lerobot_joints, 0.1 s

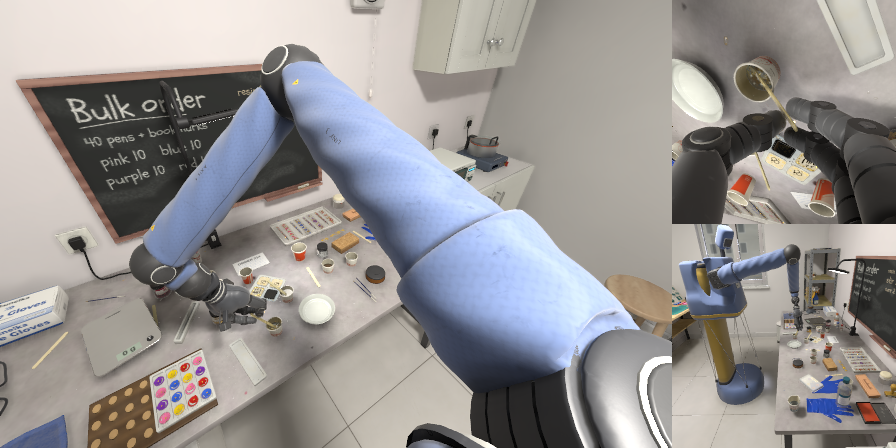R joints 108 9 -134 110 -72 0 122, 682 -139 78, 10 -43 -90, 49 81 -33, 0, tips 0 -9 177, 15 11 178, -15 11 178. Torso joints 700. Base. Head -34 36. Camera 130 -53 771, 67 -46 -59, -57 -82 0
{"j1.pos": 107.9, "j2.pos": 9.1, "j3.pos": -133.7, "j4.pos": 109.8, "j5.pos": -72.2, "j6.pos": 0.3, "j7.pos": 122.3, "grip.pos": 0, "thumb_x.pos": 0.0, "thumb_y.pos": -9.4, "thumb_z.pos": 177.0, "index_x.pos": 15.2, "index_y.pos": 11.0, "index_z.pos": 178.1, "middle_x.pos": -15.2, "middle_y.pos": 10.8, "middle_z.pos": 178.1, "t1.pos": 699.6, "forward.pos": 0.0, "left.pos": 0.0, "turn_left.pos": 0.0, "pan.pos": -34.4, "tilt.pos": 35.6}

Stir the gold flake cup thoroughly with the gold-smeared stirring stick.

{"j1.pos": 108.3, "j2.pos": 9.9, "j3.pos": -133.5, "j4.pos": 110.7, "j5.pos": -71.7, "j6.pos": -0.4, "j7.pos": 122.6, "grip.pos": 0, "thumb_x.pos": 0.0, "thumb_y.pos": -7.4, "thumb_z.pos": 176.0, "index_x.pos": 15.2, "index_y.pos": 10.0, "index_z.pos": 178.1, "middle_x.pos": -15.2, "middle_y.pos": 9.8, "middle_z.pos": 178.1, "t1.pos": 699.7, "forward.pos": 0.0, "left.pos": 0.0, "turn_left.pos": 0.0, "pan.pos": -34.3, "tilt.pos": 35.6}
